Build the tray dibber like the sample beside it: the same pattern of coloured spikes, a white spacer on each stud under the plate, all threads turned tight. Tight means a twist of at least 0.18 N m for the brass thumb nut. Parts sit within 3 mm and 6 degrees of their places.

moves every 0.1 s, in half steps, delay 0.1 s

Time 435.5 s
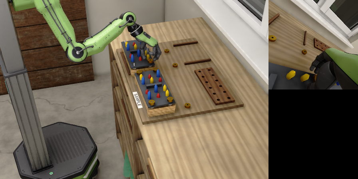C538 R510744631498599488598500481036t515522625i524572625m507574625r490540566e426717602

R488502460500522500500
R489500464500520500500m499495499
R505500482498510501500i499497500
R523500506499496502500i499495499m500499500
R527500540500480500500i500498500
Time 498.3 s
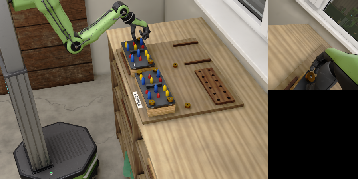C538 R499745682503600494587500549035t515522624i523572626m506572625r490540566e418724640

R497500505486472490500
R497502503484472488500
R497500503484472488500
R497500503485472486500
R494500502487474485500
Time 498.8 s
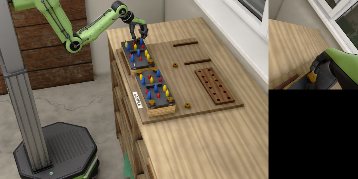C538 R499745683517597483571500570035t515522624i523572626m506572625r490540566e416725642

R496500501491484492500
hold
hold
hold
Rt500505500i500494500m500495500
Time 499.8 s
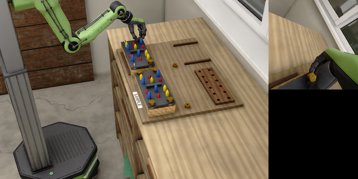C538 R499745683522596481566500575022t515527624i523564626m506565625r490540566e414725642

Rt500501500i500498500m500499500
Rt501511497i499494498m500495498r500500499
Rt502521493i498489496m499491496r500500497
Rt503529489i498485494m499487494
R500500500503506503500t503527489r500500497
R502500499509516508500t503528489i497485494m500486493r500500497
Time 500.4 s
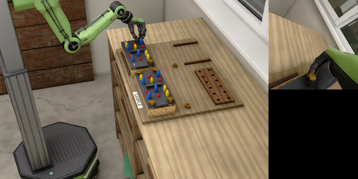C538 R499745683521596481567500574016t515530624i524560625m506563625r490540563e415725642

R504500499512524513500i497486495m500486494
R503500497514528512500r500500497
R503500497514528512500t504525491i498488496m499487495r500501497
R503500497514528512500t506528489i497486495m499486494
R505500496516528510500r500501497
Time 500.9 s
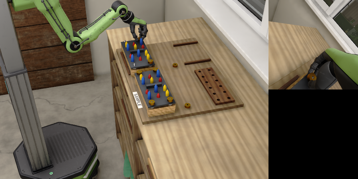C538 R499745683505600492584500554016t512530624i524560625m505562625r490541558e417724641

R503500497516528510500r500501498
R503500497515528508500t507528489
R503500495517528507500
R503500495517530507500t508528489r500501499
R503500495519528507500
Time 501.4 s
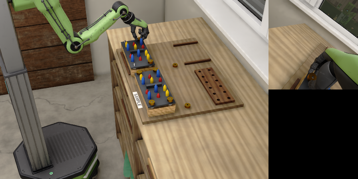C538 R499745682497600507596500530015t512531624i524560626m505562625r490543556e418725639

R501500496518528505500
R501500496520528504500
R501500496515522502500
hold
Rt509527490i497484494
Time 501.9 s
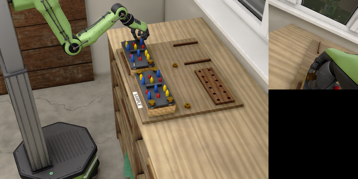C538 R499745682498598519599500513015t513531624i525560626m505562625r490543556e416725636

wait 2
Rt504514496i498492497m500493498
Rt499500500i499500500m500499500
Rt499498500i499502500m500501500
Rt500497500i499503500m500503500
Rt500497500i500503500m500504500
Rt501493500i500510499m500508500r500499502
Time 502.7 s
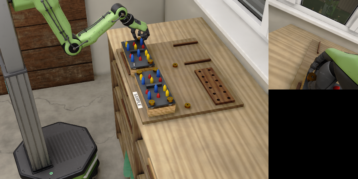C538 R499745682498598519599500513022t512528624i525564626m505565625r490543556e416725636

Rt502494500i500511499m501508500r500498506
Ri499507499m501507500r500497507
Ri499501500r500498506
Rm501500500r500499505
R498486501t501500500r500500503
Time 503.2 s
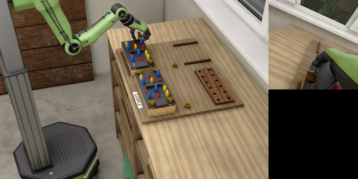C538 R499745682498598520599500513036t514522624i524572625m506573625r490540564e416725636

R500464500501502502500
R508442493500506500500
R521428481500510500500r500500501
R539446463498518501500
R560488442494524500500
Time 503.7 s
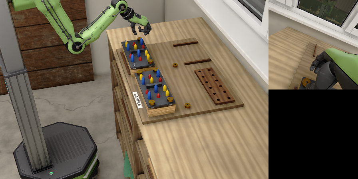C538 R504731678499598519600500505035t515522624i524572626m507572625r490540566e425722635

R574518427490524501500
R577526424487520500500
R577528424485516500500
R575530425485512500500
R575528425485512500500
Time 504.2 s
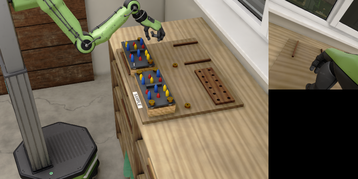C538 R522737660501600510599501488035t515522624i524572626m507572625r490540566e437716625

R576528422487510500500
R573530423490510501500
R568532429492512500500
R552538444496508499500
R530544468
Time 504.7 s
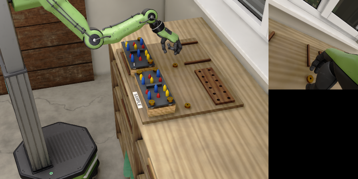C538 R542747640499600500598501478035t515522624i524572626m507572625r490540566e448707621

R510538486
hold
hold
hold
hold
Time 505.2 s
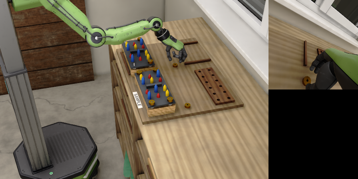C538 R544752638500600500598500478035t515522624i524572626m507572625r490540566e449707621

R500510500
R500518500500498500500
R498526501
R498528501500496500500
R498526501
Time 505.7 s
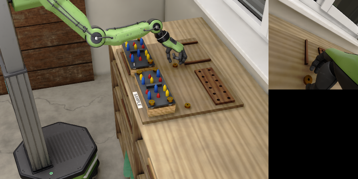C538 R544757638500600500598500480035t515522624i524572626m507572625r490540566e448708622

R499520502
R498512501
R500504500
hold
hold
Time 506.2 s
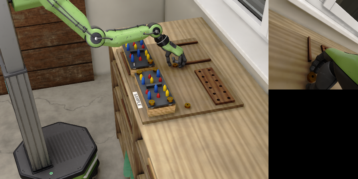C538 R543760638500600500598500480035t515522624i524572626m507572625r490540566e448708622

Rt500504501i500495500m500496501
hold
Rt500504500i500494500m500495500
Rt500506500i500494500m500494500
Rt500506500i500494500m500494500
Rt500505500i500494500m500495500
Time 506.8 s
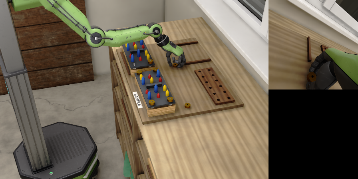C538 R543760638500600500598500480023t515528625i524564626m507566626r490540566e448708622

Rt500501500i500499500m500494500
Rt500505499i500497499m500498499
Rt501509497i499496498m499497498r500500497
hold
R500490500i499496499m500496499r500500497
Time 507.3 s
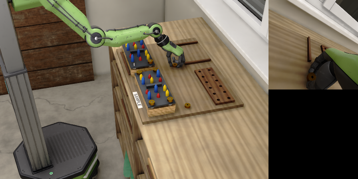C538 R543760638500600500598500480019t515529625i524562625m506563625r490540565e448708622

R500472500500502500500t500508498m500496499r500500497
R494452506
R481434514500502500500
R458434526500498500500r500501498
R433448541500492500500
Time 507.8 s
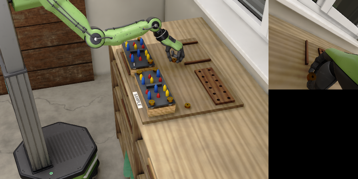C538 R539747641500600500598500479019t515529624i524562626m506563626r490540561e446710620

R416464553500486500500
R411470559501480502500
R411472559501478502500
R412474561501474502500
R412474561500472500500
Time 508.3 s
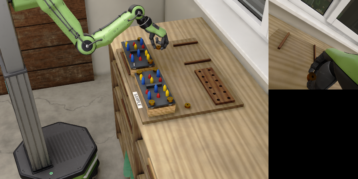C538 R518739653501600500600499495019t515529624i524562626m506563626r490541560e432719621

R410472561501470502500
R410472561501468502500
R412472561501466502500
R415474558501464502500
R418476554500464500500
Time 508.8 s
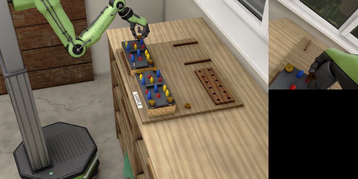C538 R493730669500600500596500527019t515529624i524562626m506563626r490541560e419725631

R429494549500466500500
R443526539501472502500
R462548526501482502500
R483554514
R497542503
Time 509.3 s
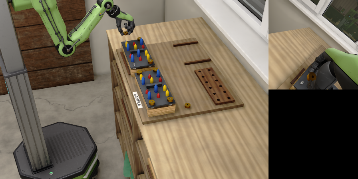C538 R480737678500600500589500546019t515529624i524562626m506563626r490541560e405728637

R500520500
hold
hold
hold
R500500500
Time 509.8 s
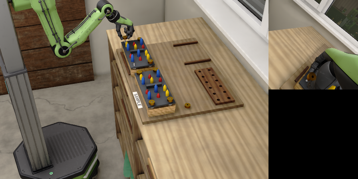C538 R480740678500600500589500546019t515529624i524562626m506563626r490541560e403728636

R500504500
R500508500
R500512500
R500514500
R500510500
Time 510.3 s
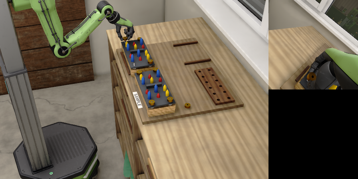C538 R480742678500600500589500546019t515529624i524562626m506563626r490541560e402728636

hold
hold
hold
R500508500
R500514500
Rt501507499i499495499m500495498r500501499
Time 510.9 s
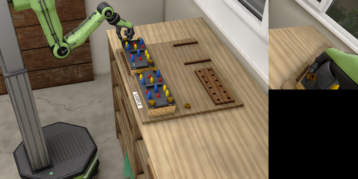C538 R480744678500600500589500546019t515529624i524562626m506563626r490541560e401728635

hold
R499502498
hold
Rt501506499i500497499m500497499
Rt500502500i500499500m500499500
Rt500499500i500501500m500501500
Rt500498500i500502500m500502500
Rt500496500i499503500m500503500
R500502500t500495500i499504500m500504500
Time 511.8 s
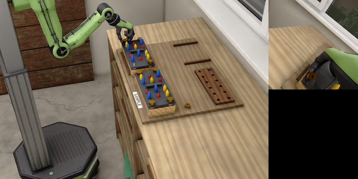C538 R480744678500600500589500546022t515527625i524564626m507565626r490542559e401728635

Rt500494499i500510499m500507499r500499503
Ri500507499r500499505
Rt500498500r500499505
Ri501500500m500501500r500499504
Ri500499500
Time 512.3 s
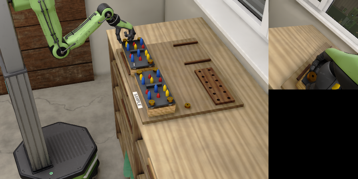C538 R480745678500600500589500546036t515521625i524573625m507572625r490541564e401728635

R505498494500502500500t500501500r500500502
R507496489500506500500r500500501
R505498490
hold
R500500500
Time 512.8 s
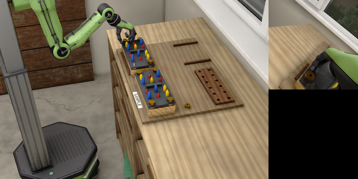C538 R481744676500600500590500543035t515522625i523572625m507572625r490540566e402728634

hold
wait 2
R485500526500486500500
R470500545500476500500
R470500524500486500500
R480500489500502500500
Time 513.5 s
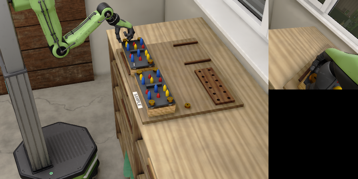C538 R476744682500600500585500552035t515522625i523572625m507572625r490540566e398728639

R499500469500512500500
R514500464500516500500
R517500461500518500500
R517500466500516500500m499495499
R516500491500506500500m499498500
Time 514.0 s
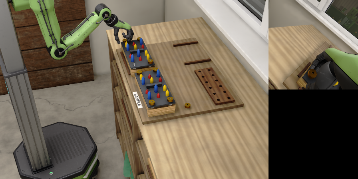C538 R479744674500600500591500541037t515522625i524575626m507572625r490540566e400729631

R513500523500494500500i499496500
R496500547500480500500i500498500m500501500
R477500553498474501500
R470500524500486500500i501500500
R479498488500502500500i500501500
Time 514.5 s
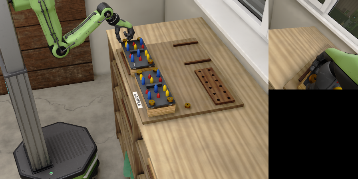C538 R477744682500600500585500552035t515522625i524571625m506572625r490540566e398728639

R498500467500512500500
R514500464500516500500
R520502463500518500500m499495500
R517502466500518500500m500494499
R516500491500506500500i499497500m500498500
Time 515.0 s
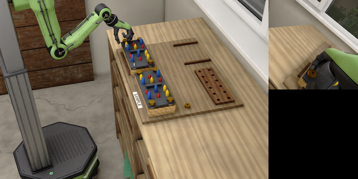C538 R478744674500600500591500542037t515522625i524575626m506572625r490540566e400729631

R513500523500492500500i500496500
R494500548500480500500m500501500
R474500552500476500500i500499500
R472500523i500501500
R481498487500500500500
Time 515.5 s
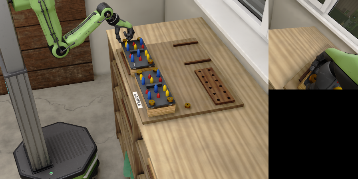C538 R476744682500600500585500552035t515522625i524571626m506572625r490540566e398728639

R499500469500512500500
R514500464501516502500
R517502461500518500500
R517500466500516500500m499495499
R516500491500506500500i499496499
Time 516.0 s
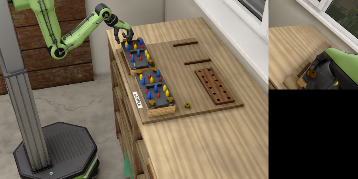C538 R479744674500600500591500541037t515522625i525576626m506572625r490540566e400729631

R513500523500494500500m500499500
R494500548500480500500m500501500
R477500553500476500500
R472500523i500501500
R479498488500500500500
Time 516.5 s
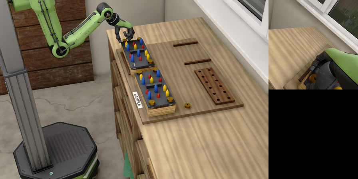C538 R476744682500600500585500552035t515522625i524571625m506572625r490540566e398728639

R499500469500510500500
R514500464500516500500m500499500
R519502461501518502500
R517500466500518500500m500495499
R516500491500506500500i499496500
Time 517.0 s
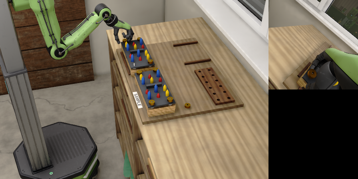C538 R479744674500600500591500541037t515522625i524575625m506572625r490540566e400729631

R513500523500492500500m500499500
R494500548500480500500m500501500
R477500553500476500500i500501500
R472500523i500501500
R479500488500500500500
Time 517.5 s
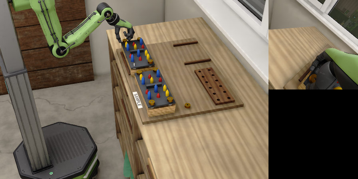C538 R476744682500600500585500552035t515522625i524572625m506572625r490540566e398728639

R498500467500512500500
R514500464500516500500
R518502463500518500500m499496500
R515500466500518500500m499495499
R516500491500506500500i499496500m500498500
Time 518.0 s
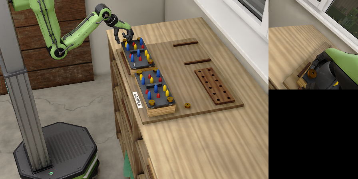C538 R478744674500600500591499542037t515522625i524575626m506573625r490540566e399729631

R513500523500492500500
R496500547500480500500
R476500551498476501500
R472500523i500501500
R479498488500502500500
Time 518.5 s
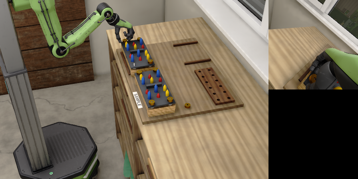C538 R477744682500600500585500552034t515522625i523571626m506571625r490540566e398728639

R499500469502512499500
R515500466500516500500
R517502461500518500500
R516500464500518500500m499495499
R516500491500506500500i499497499m500498499
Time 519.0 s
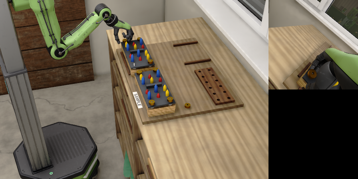C538 R479744673500600500591500541037t515522625i524575626m506572625r490540566e399729631

R513500523500492500500i499495499m500500499
R496500547500480500500i500498500m500501500
R477500553500476500500
R472500523i500501500
R479500488500502500500
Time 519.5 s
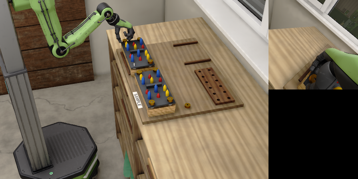C538 R477744682500600500585500552035t515522625i524571626m506572625r490540566e398728639

R498500467500512500500
R514500464500516500500
R517502461499518502500
R515500466501516502500m500495499
R516500491500506500500i499496500m500498500
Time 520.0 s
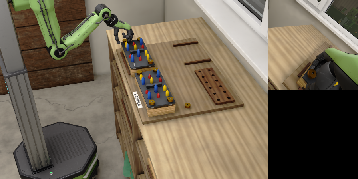C538 R479744674500600500591500541037t515522625i524576626m506572625r490540566e400729631

R516500518500496500500
R511500524500494500500m500501500
hold
hold
hold
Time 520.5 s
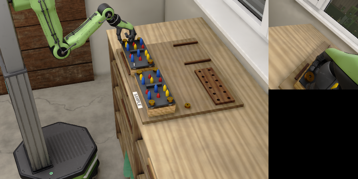C538 R481745676500600500590500543035t515522625i523571626m506572625r490540566e402728634

hold
hold
R482500524500488500500
R467500542500476500500
R467500523
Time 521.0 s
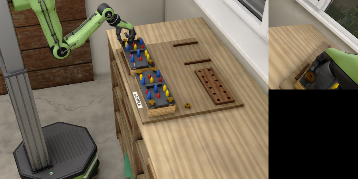C538 R479745679500600500587500548035t515522625i523571626m506572625r490540566e399728638

R480500489500500500500
R499500469500512500500
R516500464500516500500
R519502459500518500500m499494499
R515500462500518500500m499493499
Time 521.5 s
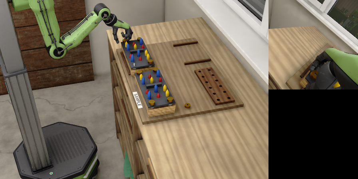C538 R477744676500600500589500545038t515522625i524574626m507575626r490540566e399729632

R514500490500506500500m500497500
R513500523500494500500i499494499m499500500
R496500547500482500500m500501500
R477500553498476501500i500499500
R472500525i501501500
